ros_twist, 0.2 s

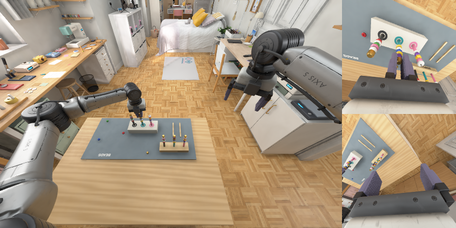R 624 -13 431, 0 0 -100, 0 -100 0, 94. L 523 456 171, 0 0 -100, 65 -76 0, 13. Base. Camera 227 41 705, 56 35 -75, 53 -85 0

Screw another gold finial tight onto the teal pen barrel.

right_twist: {linear: {x: 0.000, y: 0.000, z: 0.000}, angular: {x: 0.00, y: 0.00, z: 0.00}}
right_gripper: {position: 0.094}
left_twist: {linear: {x: 0.000, y: 0.000, z: 0.000}, angular: {x: 0.00, y: 0.01, z: -0.44}}
left_gripper: {position: 0.000}
cmd_vel: {linear: {x: 0.000, y: 0.000}, angular: {z: 0.00}}
